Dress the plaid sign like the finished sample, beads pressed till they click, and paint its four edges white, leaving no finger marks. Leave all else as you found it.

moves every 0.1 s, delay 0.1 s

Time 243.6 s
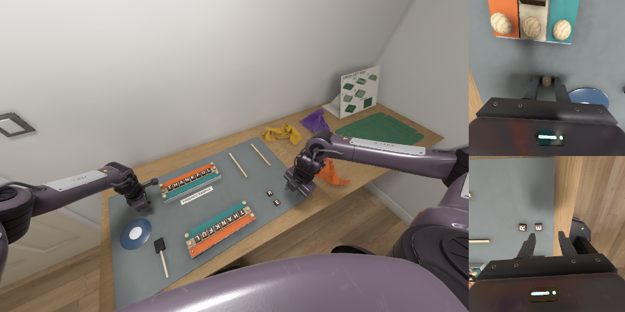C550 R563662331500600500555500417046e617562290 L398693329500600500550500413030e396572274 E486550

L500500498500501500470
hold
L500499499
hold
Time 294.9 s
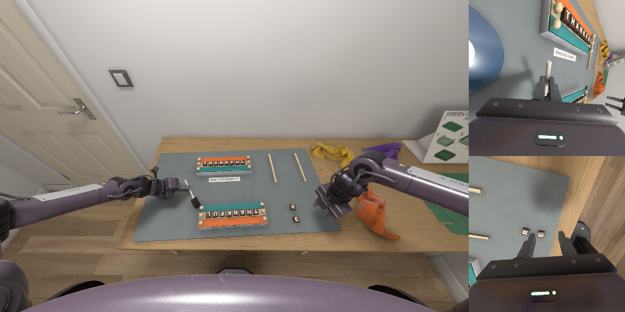C550 R587661312500600500532500405046e628562258 L446678347565568534571429505007e383576271 E501550

L497498515
L500491511
L501484504499500501500
L499480498497500505500
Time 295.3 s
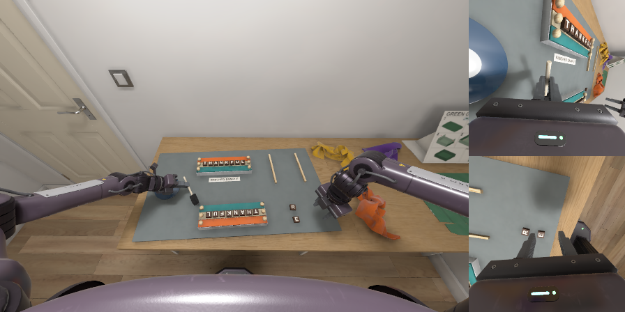C550 R587662312500600500532500405046e628562258 L444677351565568534571429505007e384575273 E501550

L499480495495500509500
L497487493492500515500
L496495492490501520500
L496497492488501523500e513487524
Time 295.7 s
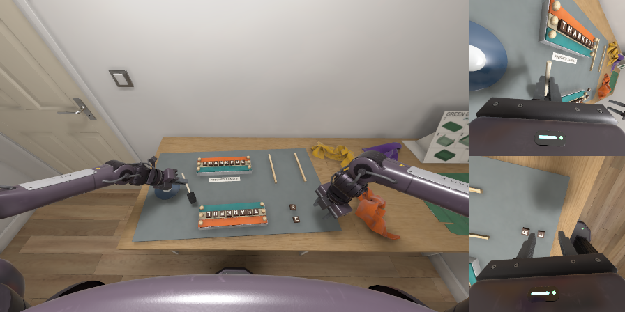C550 R587661312500600500532500405046e628562259 L444669350555579529580440510007e382569273 E501550

L496497492488500523500e518488529
L495496492488500523500e522488531
L495496491488500522500e527492533
L495495492490500521500e530493533
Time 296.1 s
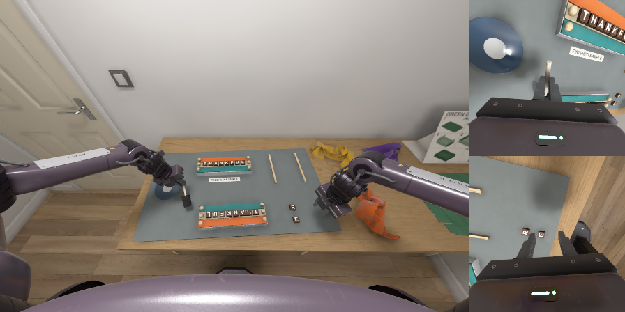C550 R587662312500600500532500405046e628562258 L441668346525596513595473517007e388563283 E501550

L496495493491500518500
L497497495494500511500
hold
hold
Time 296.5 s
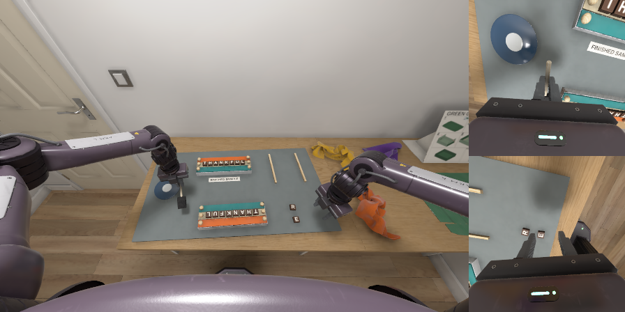C550 R587661311500600500532500405046e628562258 L440666344501600501598498519007e398560294 E501550

hold
hold
hold
L501500499
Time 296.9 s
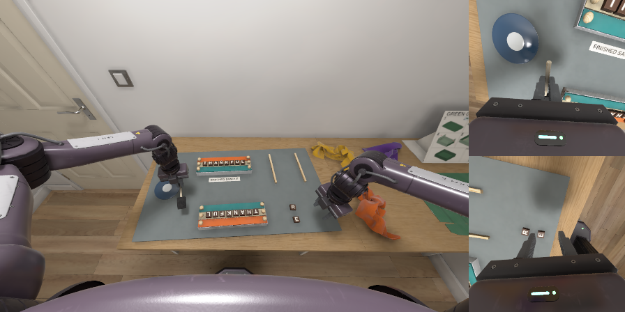C550 R587661312500600500532500405046e628562258 L439666344500600500598500519007e398561294 E501550

hold
hold
hold
L496500507503509498500
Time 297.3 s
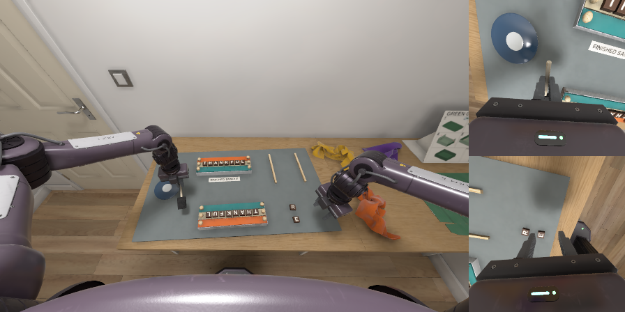C550 R587661312500600500532500405046e628562258 L440667344500600500598500519007e398561294 E501550

L491501516505519496500
L486501526509529495500
L483502533513536494500
L482503535515539494500
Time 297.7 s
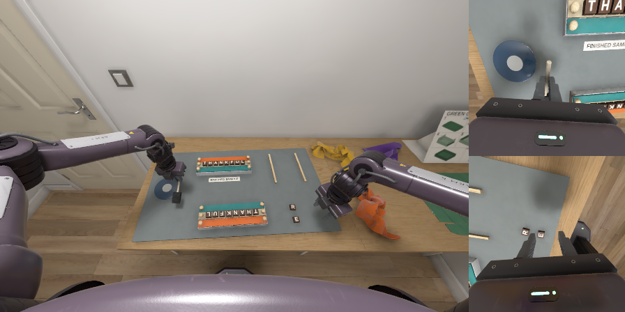C550 R587661312500600500532500405046e628562258 L435667353507599508599494485007e396560293 E501550

L482503534516539496500
L485508528514533498500
L489514521511524499500
L495517510507513500500
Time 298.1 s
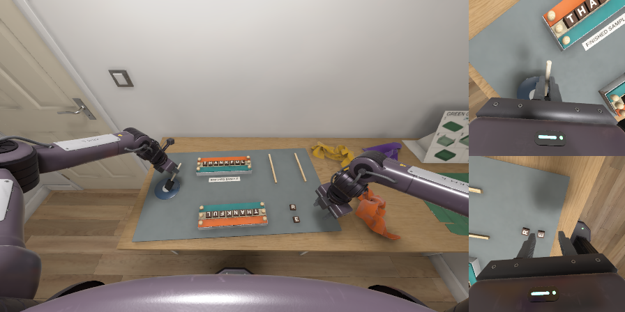C550 R587661312500600500532500405046e628562258 L429671367521595521577497436007e395560292 E501550

L499516502
L500510499
hold
hold
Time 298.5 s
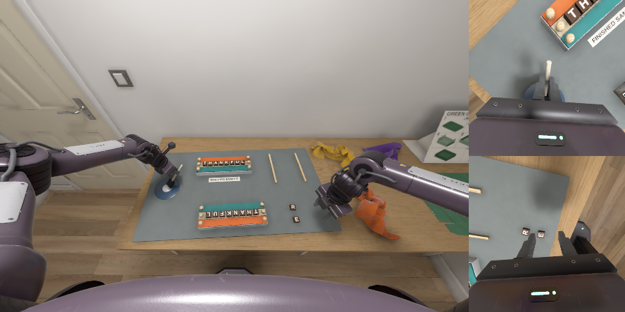C550 R587661311500600500532500405046e628562258 L428676369522594524572500430007e397564293 E501550

hold
L499491498
L501483498500499499500
L507477495499494495500e492490494
L515477490498487489500e487492488
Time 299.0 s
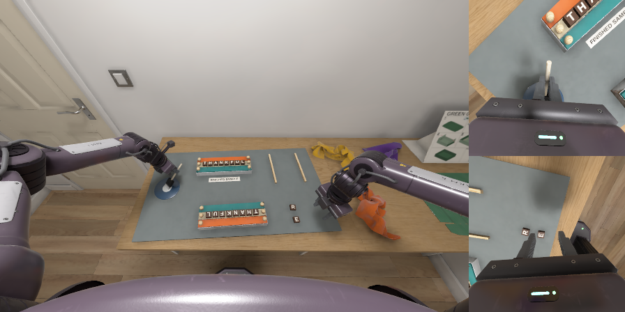C550 R587661311500600500532500405046e628562258 L428673368523594524572500431007e396563292 E501550

L527484482495478479500e482502480
L537493476492470471500
L542501474489467468500
L541507475487469467500
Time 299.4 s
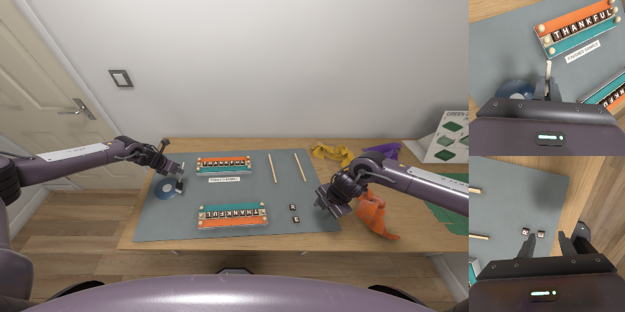C550 R587662312500600500532500405046e628562258 L439667362541587527587472458007e387564283 E501550

L536515478487474470500
L528522483489481477500
L517523489493489486500
L505519496
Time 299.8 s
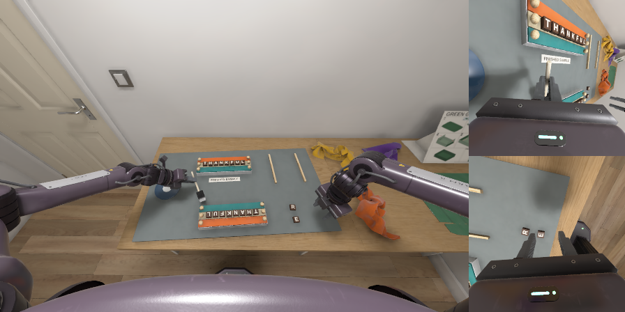C550 R587662312500600500532500405046e628562259 L455673353563570533574433501007e385575276 E501550

L500511499
hold
hold
hold
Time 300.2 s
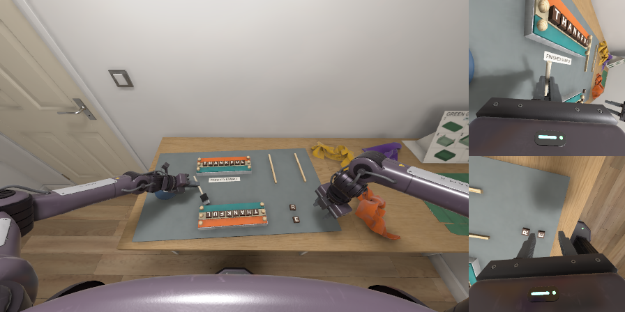C550 R587662312500600500532500405046e628562258 L456678352565568534571430505007e387579276 E501550

hold
L500499492
L501500486501499500500
L500500487
L498499492
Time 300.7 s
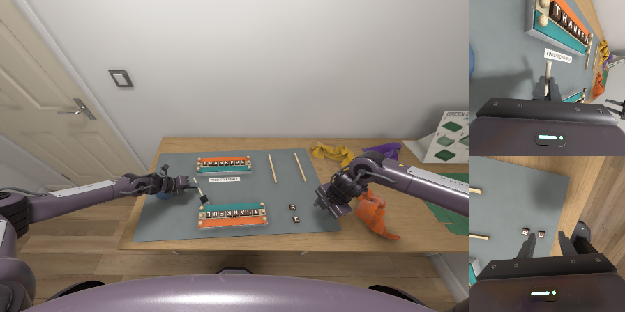C550 R587662312500600500532500405046e628562258 L457678349565568534571430505007e386579274 E501550

L489499495
L481500497
L477500497
L477499497
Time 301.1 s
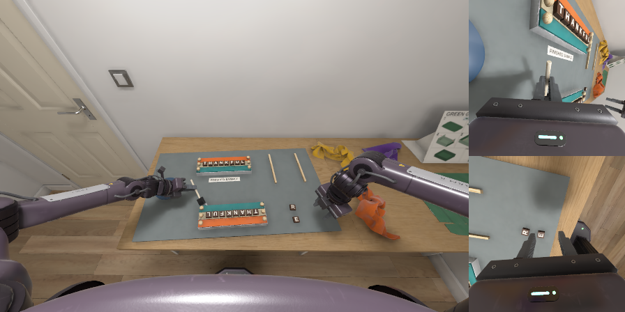C550 R587662312500600500532500405046e628562259 L452678347565568535571430505007e384578272 E501550

L484499498
L491499500
L495499508
L497498515
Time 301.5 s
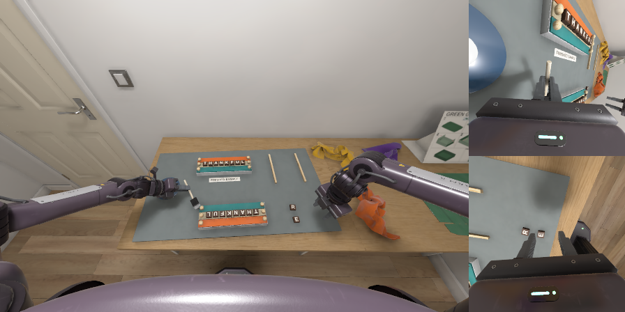C550 R587662312500600500532500405046e628562259 L445678347565568535571430505007e382577270 E501550

L499491512
L500484504500500501500
L499480498498500505500e495484501
L499480494495500510500
